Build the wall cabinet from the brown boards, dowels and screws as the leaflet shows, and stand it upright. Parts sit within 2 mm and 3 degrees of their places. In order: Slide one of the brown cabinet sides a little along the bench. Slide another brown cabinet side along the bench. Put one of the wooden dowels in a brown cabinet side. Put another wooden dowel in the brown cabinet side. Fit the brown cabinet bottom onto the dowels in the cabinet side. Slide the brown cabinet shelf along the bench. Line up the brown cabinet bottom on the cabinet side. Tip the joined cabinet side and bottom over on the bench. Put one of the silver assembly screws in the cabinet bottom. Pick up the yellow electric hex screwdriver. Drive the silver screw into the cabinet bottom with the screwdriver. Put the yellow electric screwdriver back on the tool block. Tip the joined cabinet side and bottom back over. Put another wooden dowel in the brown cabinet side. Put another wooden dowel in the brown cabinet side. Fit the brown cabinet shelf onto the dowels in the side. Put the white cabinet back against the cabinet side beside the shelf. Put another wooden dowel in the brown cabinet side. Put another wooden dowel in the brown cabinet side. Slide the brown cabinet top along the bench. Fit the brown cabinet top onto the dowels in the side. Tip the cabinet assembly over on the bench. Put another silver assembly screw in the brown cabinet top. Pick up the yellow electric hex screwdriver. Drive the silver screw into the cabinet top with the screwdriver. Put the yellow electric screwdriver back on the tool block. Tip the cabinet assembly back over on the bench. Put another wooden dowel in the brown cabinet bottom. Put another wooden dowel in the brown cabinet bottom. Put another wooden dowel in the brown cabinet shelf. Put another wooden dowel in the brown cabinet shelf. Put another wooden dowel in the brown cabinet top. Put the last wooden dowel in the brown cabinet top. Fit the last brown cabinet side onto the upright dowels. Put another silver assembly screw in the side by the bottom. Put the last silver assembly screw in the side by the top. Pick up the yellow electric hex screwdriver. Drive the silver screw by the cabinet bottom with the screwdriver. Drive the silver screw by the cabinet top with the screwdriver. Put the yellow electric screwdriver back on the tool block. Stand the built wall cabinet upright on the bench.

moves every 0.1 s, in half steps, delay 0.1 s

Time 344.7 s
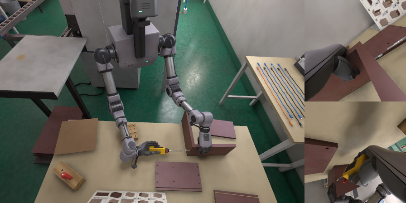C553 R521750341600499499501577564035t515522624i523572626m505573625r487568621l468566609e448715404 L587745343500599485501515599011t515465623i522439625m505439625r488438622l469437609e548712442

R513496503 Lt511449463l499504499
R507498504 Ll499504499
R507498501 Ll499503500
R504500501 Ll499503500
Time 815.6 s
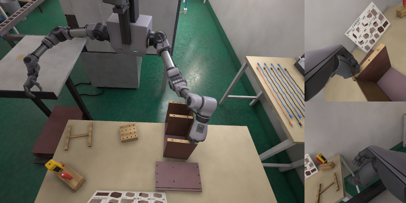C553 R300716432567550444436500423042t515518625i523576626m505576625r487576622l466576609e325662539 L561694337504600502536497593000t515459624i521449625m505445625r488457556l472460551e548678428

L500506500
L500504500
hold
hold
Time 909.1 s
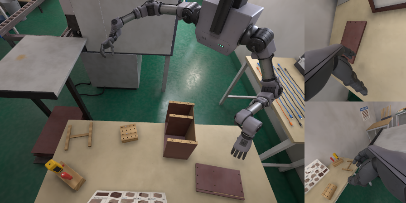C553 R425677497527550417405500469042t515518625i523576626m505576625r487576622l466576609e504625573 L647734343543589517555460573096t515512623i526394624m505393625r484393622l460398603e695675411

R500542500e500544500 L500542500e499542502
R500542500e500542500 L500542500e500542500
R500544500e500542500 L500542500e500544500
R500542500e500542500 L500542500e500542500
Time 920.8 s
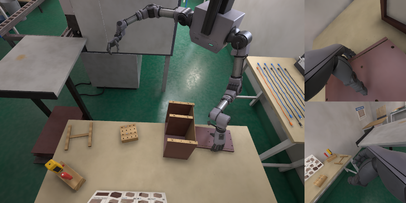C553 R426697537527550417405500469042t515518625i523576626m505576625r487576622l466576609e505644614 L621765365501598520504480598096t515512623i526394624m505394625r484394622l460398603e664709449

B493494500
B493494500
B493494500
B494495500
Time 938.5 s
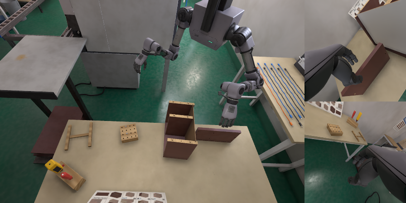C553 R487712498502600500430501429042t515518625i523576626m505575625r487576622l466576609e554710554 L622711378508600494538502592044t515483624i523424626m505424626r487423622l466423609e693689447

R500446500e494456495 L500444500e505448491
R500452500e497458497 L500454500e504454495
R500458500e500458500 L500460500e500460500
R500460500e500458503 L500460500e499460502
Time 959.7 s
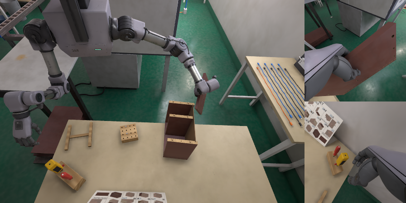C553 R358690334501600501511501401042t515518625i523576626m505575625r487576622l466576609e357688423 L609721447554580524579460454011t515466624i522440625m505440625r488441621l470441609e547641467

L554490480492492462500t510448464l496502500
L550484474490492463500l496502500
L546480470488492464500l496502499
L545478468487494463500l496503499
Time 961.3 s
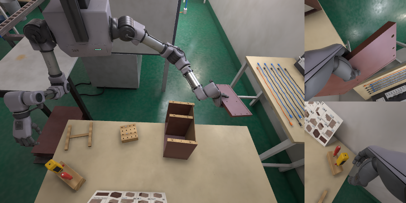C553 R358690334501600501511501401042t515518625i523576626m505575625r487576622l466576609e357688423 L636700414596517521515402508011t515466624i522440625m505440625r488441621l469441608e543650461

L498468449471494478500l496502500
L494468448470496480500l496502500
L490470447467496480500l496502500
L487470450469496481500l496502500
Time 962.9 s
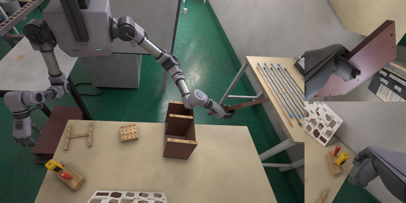C553 R358690334501600501511501401042t515518625i523576626m505575625r487576622l466576609e357688423 L618678377595504531474456586011t516466624i522440625m505440625r488441621l470442608e534661454

L465480473464496493500
L467480475464496493500
L465482476465496495500
L465482479465496495500
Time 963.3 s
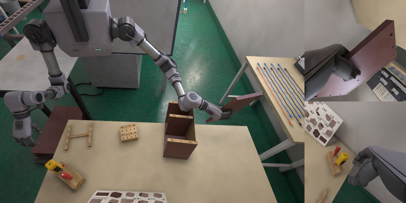C553 R358690334501600501511501401042t515518625i523576626m505575625r487576622l466576609e357688423 L611674371594509532470482594011t516466624i522440625m505440625r488441621l470442608e531665453

L464484480464494493500t508448464l499500500
L463484482464494493500
L462484483465496495500
L462486486465496495500
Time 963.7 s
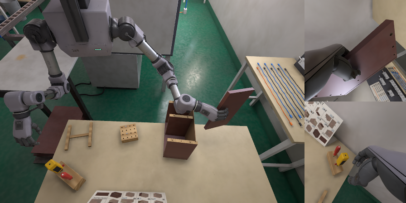C553 R358690334501600501511501401042t515518625i523576626m505575625r487576622l466576609e357688423 L602671367593515533466509594011t515466624i522440625m505440625r488441621l469441608e526669451

L462486489464494493500
L459488489464496493500
L459488489465496495500
L458488491464496493500
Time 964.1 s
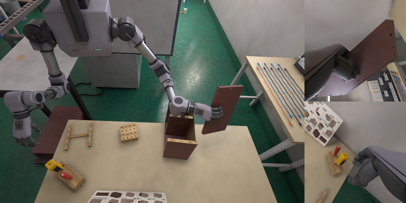C553 R358690334501600501511501401042t515518625i523576626m505575625r487576622l466576609e357688423 L594669365593520531464534587011t515466624i522440625m505440625r488441621l469441608e521673449

L457490492465496492500
L457492495465496492500
L457492495465496492500
L453490494465498492500
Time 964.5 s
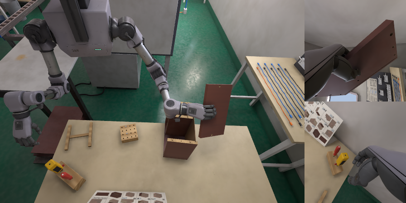C553 R358690335501600501511501401042t515518625i523576626m505575625r487576622l466576609e357688423 L584668363593524528463558573011t515466624i522440625m505440625r488441621l469441608e514678447

L450492494466498490500
L450494497465498489500
L446494496465500489500
L440496497466502487500
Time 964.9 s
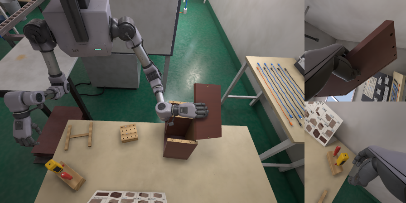C553 R358690334501600501511501401042t515518625i523576626m505575625r487576622l466576609e357688423 L573667363594525522467577554011t515466624i522440625m505441625r488441621l469441608e506682445

L434496497468504486500
L427500494469510484500
L418500492470512483500
L414504491471514481500
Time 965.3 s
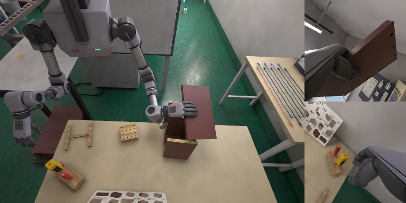C553 R358690334501600501511501401042t515518625i523576626m505575625r487576622l466576609e357688423 L558666361597519512478591535011t515466624i522440625m505441625r488441621l469441608e496686445

L411504491471516481500
L414504491473516483500
L417506493473516483500
L437524507474514481500
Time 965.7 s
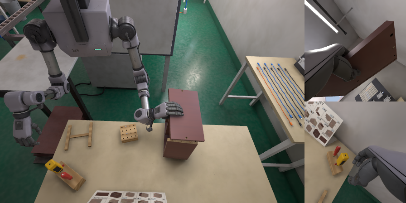C553 R358690335501600501511501401042t515518625i523576626m505575625r487576622l466576609e357688423 L539667359600508498492598516011t515466624i522440625m505441625r488441621l469441608e484689446

L462544523477512484500
L505560541486508491500
L537562546495502496500
L536542535
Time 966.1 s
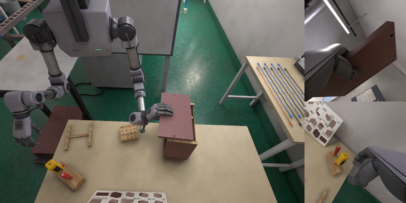C553 R358690334501600501512501401042t515518625i523576626m505575625r487576622l466576609e357688423 L534677364599499489501600502011t515466624i522440625m505441625r488441621l469441608e484689451

hold
L501500498500500500500
Lt509448465
hold
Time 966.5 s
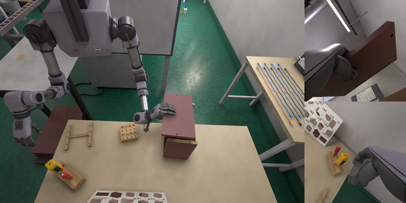C553 R358690334501600501511501401042t515518625i523576626m505575625r487576622l466576609e357688423 L537680367599498490502600501011t515466624i522440625m505441625r488442621l469441608e486689452

hold
hold
hold
hold
hold
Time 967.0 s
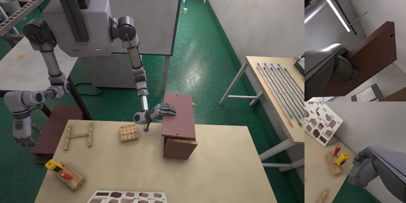C553 R358690335501600501511501401042t515518625i523576626m505575625r487576622l466576609e357688423 L537680367599498490502600502011t515466624i522440625m505441625r488442621l469441608e486689452

L519520511
L539544522
L541546519
L533536507
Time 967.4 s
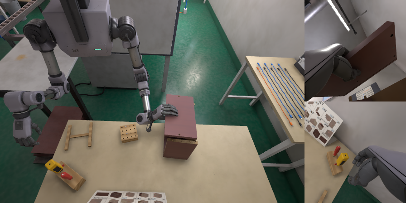C553 R358690335501600501512501401042t515518625i523576626m505575625r487576622l466576609e357688423 L543687371599498490502600502011t515466624i522440625m505441625r488442621l469441608e489688453

L524526496
L518518497
L511508499
L503500500501500498500
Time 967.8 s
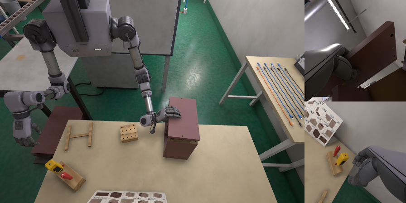C553 R358690335501600501511501401042t515518625i523576626m505575625r487576622l466576609e357688423 L547692370599498490502600502011t515466624i522440625m505441625r488442621l469441608e491688450

hold
hold
L501498498
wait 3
L501502498501500498500
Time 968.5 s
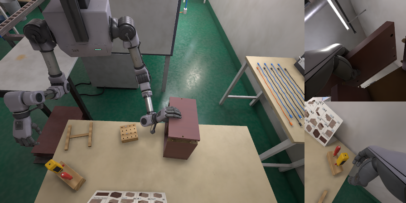C553 R358690334501600501511501401042t515518625i523576626m505575625r487576622l466576609e357688423 L547692370599498490502600502011t515466624i522440625m505441625r488442621l469441608e491688450

L501508498505500497500
L500512497507500498500
L500510497507500498500
L501506498
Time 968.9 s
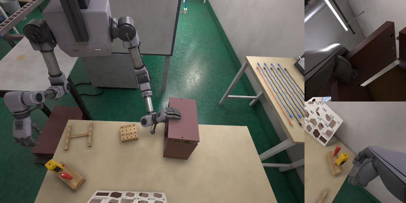C553 R358690335501600501511501401042t515518625i523576626m505575625r487576622l466576609e357688423 L547695370599497490504600506011t515466624i522440625m505441625r488442621l469441608e491688450

hold
hold
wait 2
L501502498
L501506498501498498500
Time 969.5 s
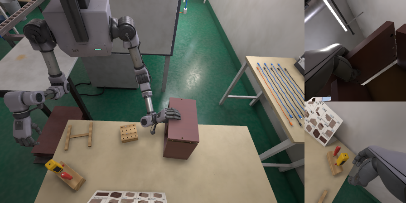C553 R358690334501600501511501401042t515518625i523576626m505575625r487576622l466576609e357688423 L547695370599497490504600507011t515466624i522440625m505441625r488442621l469441608e491688449

L501506498
L500504500
L500504500
L501504498
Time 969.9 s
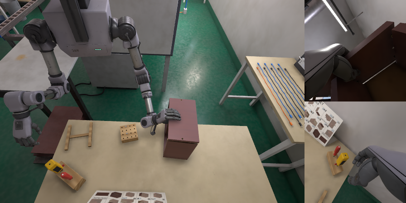C553 R358690334501600501511501401042t515518625i523576626m505575625r487576622l466576609e357688423 L547697370599497490504600507011t515466624i522440625m505441625r488442621l469441608e490688448

L501504498
L499504502
L499506502
L499508502
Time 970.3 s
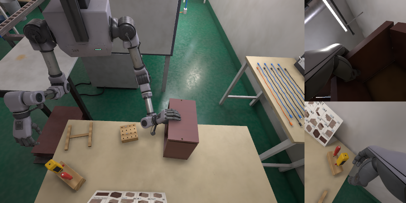C553 R358690334501600501511501401042t515518625i523576626m505575625r487576622l466576609e357688423 L547697370599496490504600507011t515466624i522440625m505440625r488441621l469441608e490688448

hold
hold
Lt508449466i497534480
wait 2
L499502502
L500500500t506459478i498527487m500514493r500506498
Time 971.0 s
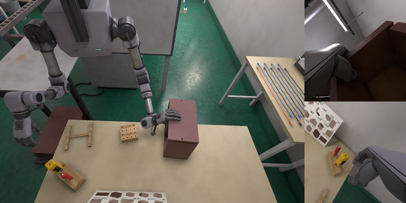C553 R358690334501600501512501401042t515518625i523576626m505575625r487576622l466576609e357688423 L547697370599496490504600507011t515466624i522440625m505440625r488441621l469441608e490688447

L500500500500500500500t502484495i499510497m500505498r500502499
Lt499500500i500499500m500499500r500499500l500499500
Lt500500499
Li500499500m500499500r500499500l500498500
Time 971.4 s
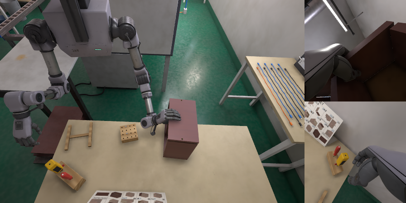C553 R358690334501600501511501401042t515518625i523576626m505575625r487576622l466576609e357688423 L547697370599497490504600507015t515468624i522437626m505438626r488440621l469440608e490688448

Lt500500499r500499500
Lt500502500i500498500m500497500r500497500l499497500
Lt500507500i501494499m500493499r499494500l499493501
Lt500510500i501490499m500490499r499491500l498490501
Lt500510500i501489500m500490500r499489500l498488501
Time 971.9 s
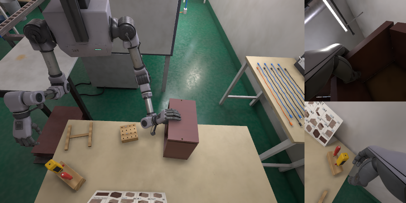C553 R358690334501600501511501401042t515518625i523576626m505575625r487576622l466576609e357688423 L547697370599496490504600507025t515473624i522433625m505433625r488435621l468434609e490688447

Ll498491500
Li500498500l499496500
Li500501500
Lt500500501
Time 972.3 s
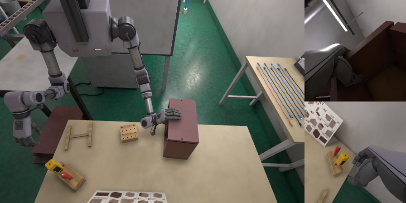C553 R358690334501600501511501401042t515518625i523576626m505575625r487576622l466576609e357688423 L547697370599496490504600507041t515481624i523426625m505425625r487425621l466424610e490688447

hold
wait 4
L483500501
L463500503
L445502506
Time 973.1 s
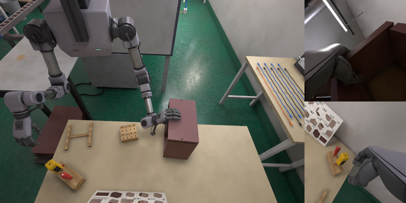C553 R358690334501600501512501401042t515518625i523576626m505575625r487576622l466576609e357688423 L545697370599496490504600507040t515481625i523426625m505425625r487425621l466424610e488688448

L438502505
L435500506
L434496510
L436486527503502500500
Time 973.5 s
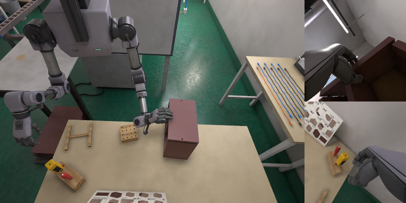C553 R358690334501600501511501401042t515518625i523576626m505575625r487576622l466576609e357688423 L532697371599497490504600507040t515481625i523426625m505425625r487425621l466424610e480690452

L443476546506504500500
L461468572
L481462585503502500500
L495460593503502503500
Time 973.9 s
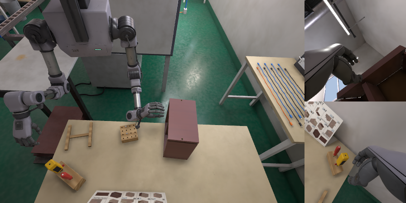C553 R358690334501600501512501401042t515518625i523576626m505575625r487576622l466576609e357688423 L521692383599497489504599510040t515481625i523426625m505425625r487425621l466424610e474689470

L507460595503502503500
L513460594500504503500
L519462589500506503500
L519470574500502503500
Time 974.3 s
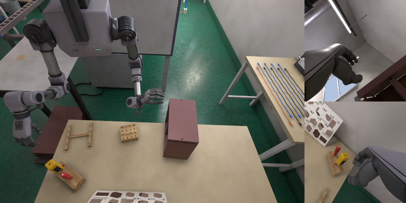C553 R358690334501600501512501401042t515518625i523576626m505575625r487576622l466576609e357688423 L523683403599501486501599511040t515481625i523426625m505425625r487425621l466424610e478681492

L518480557
L510490529497498500500
hold
hold
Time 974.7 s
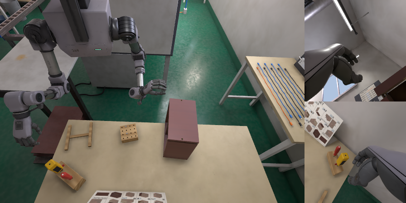C553 R358690335501600501512501401042t515518625i523576626m505575625r487576622l466576609e357688423 L526680413599502485499599511040t515481625i523426625m505425625r487425621l466424610e481677499

hold
hold
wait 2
L500502503
hold
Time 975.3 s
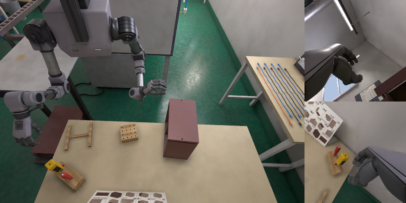C553 R358690334501600501511501401042t515518625i523576626m505575625r487576622l466576609e357688423 L526680412599502485500599511040t515481625i523426625m505425625r487425621l466424610e481677499

hold
hold
hold
B499503500
B496509499
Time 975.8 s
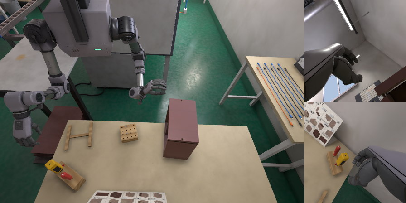C553 R358690334501600501511501401042t515518625i523576626m505575625r487576622l466576609e358688423 L526680413599502485499599511040t515481625i523426625m505425625r487425621l466424610e481677499

B493517498
B491524497
B488530497
B486536497
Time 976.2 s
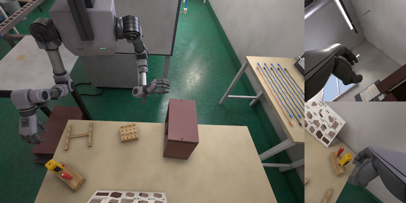C553 R366690340501600501511501401042t515518625i523576626m505575625r487576622l466576609e366688428 L535680417599502485500599511040t515481625i523426625m505425625r487425621l466424610e490677504

B484541496
B482546495
B480551495
B478556494
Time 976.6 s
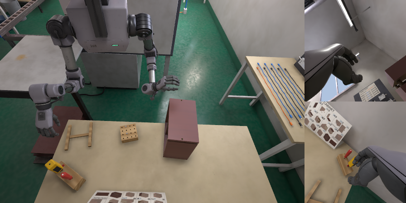C553 R383690350501600501509501400042t515518625i523576626m505575625r487576622l466576609e384688439 L552680425599502483500599511040t515481625i523426625m505425625r487425621l466424610e509677512

B477559494
B476561494
B474565493
B474566493
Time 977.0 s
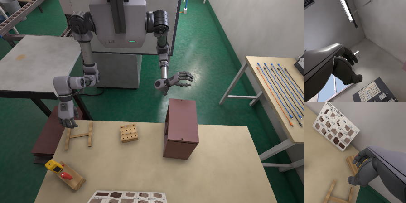C553 R406690364501600501508501400042t515518625i523576626m505575625r487576622l466576609e409688453 L577680436598502482500599511040t515481625i523426625m505425625r487425621l466424610e535677524

B474568493
B474567493
B473568493
B474567493
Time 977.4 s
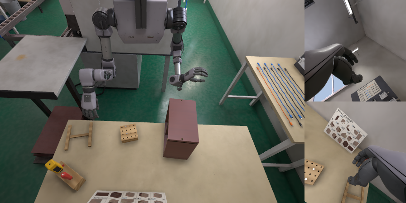C553 R432690379501600501505501400042t515518625i523576626m505575625r487576622l466576609e436688468 L604680447598502480500599511040t515481625i523426625m505425625r487425621l466424610e564677536

B474566493
B475563493
B476560494
L498500499 B478556494
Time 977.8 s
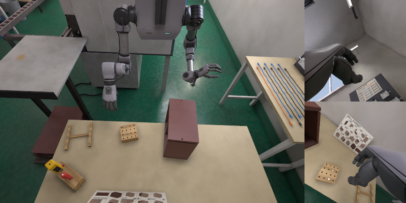C553 R456690393501600501503501400042t515518625i523576626m505575625r487576622l466576609e462688481 L630680458597502478501599511040t515481625i523426625m505425625r487425621l466424610e592677547

B480553495
B481548495
B483543496
B485537496
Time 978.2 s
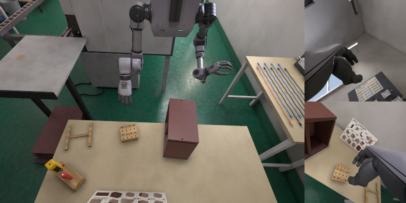C553 R475690403501600501502501400042t515518625i523576626m505575625r487576622l466576609e483688491 L650680465597502476501599511040t515481625i523426625m505425625r487425621l466424610e613677555

B488530497
B491524497
B493517498
B496511499
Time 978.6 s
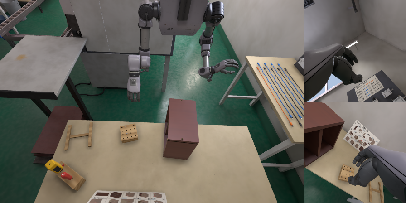C553 R485690408501600501501501400042t515518625i523576626m505575625r487576622l466576609e493688496 L660680468597502475501599511040t515481625i523426625m505425625r487425621l466424610e624677559

hold
hold
hold
hold
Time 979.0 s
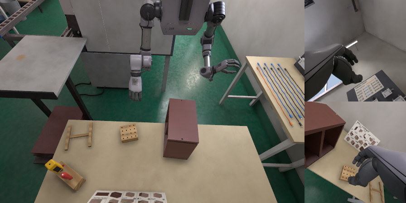C553 R486690408501600501501501400042t515518625i523576626m505575625r487576622l466576609e494688496 L661680469597502475501599511040t515481625i523426625m505425625r487425621l466424610e625677559

hold
hold
hold
R518494481500490500500t500504500i500495500m500496500r500496500l501497500 L495500475505506507500t500496500i500503500m500503500r500503500l500502500
R538486461500480500500t500507500i499491500m500493500r501492500l501493500 L491502448511510512500t500492500i499507500m500507500r501507500l501506500
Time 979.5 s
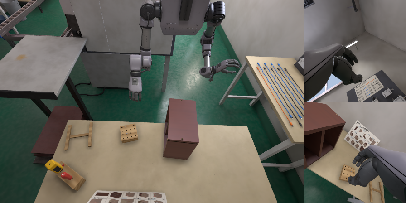C553 R486690408501600501502501400042t515519625i523576626m505575625r487575622l466576609e495688495 L661680468597503475500599511040t515480625i523426625m505425625r487425621l466425610e625678559

R554478441498474499500t500510500i499489500m500490500r501490500l502491500 L486502423516514518500t500490500i499509500m500510500r501510500l502509500
R564474433497470500500t500505500m500495500r501494500l502491500 L484502413519518521500t500495500i500505500m500505500r500505500l502509500
R568476432497466500500t500505500i500495500m500495500r500495500l501495500 L479504410523518522500t500495500i500505500m500505500r500505500l501504500
R569478430498464499500t501505499i500495499m500498500l501497500 L481506408526518519500t500494498i500503499m500501499l501503500
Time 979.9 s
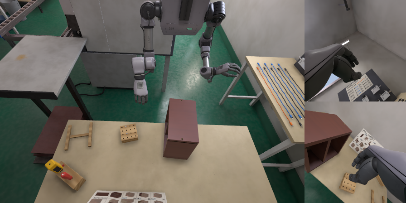C553 R498685396501600500522500403023t515527625i522564626m505566625r488566622l468566609e506683480 L657681452592519466489596524022t515472625i522434625m505434625r488434622l468434610e619682552

R568482432498466499500t502523493i499487496m500493498 L478506411526518519500t502475491i499513496m500507498
R570486429498464499500t500502500i500500499m500498500 L479506410527518517500t500499500i500501500m500502500r500501500
R570494429497464497500i500504501 L481506408528518516500t501490496i500505498m500503499
R568500429496466499500 L479506407530518514500t499512504i500495502m500499501
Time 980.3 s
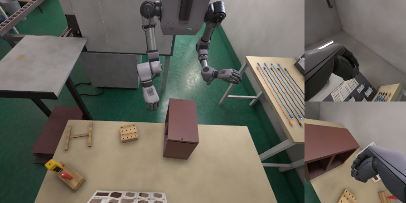C553 R513682380501600500547500412007t516538623i521558624m505562625r488563622l468564609e513674466 L653683432584538462481588544004t516459622i522441624m505439624r488437622l468436610e613687541

R568506432496466499500 L480504405530518514500
R570510429498466499500 L483504402528518513500
R569514427498466499500 L485502399528518513500
R565514432497468497500 L487502400527518515500
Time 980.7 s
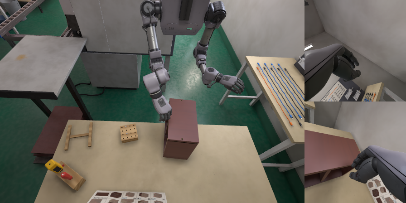C553 R528684365502600500568498427015t515532624i522562625m505562625r488563622l468564609e516662453 L648685412575554462480574564015t515468624i522438625m505438625r488437622l468436610e606690523

R553514446496472499500 L483500402527518515500
R542510457496480499500 L480502400526520516500
R521506475498490499500 L473502402523522516500
L466502409523524516500
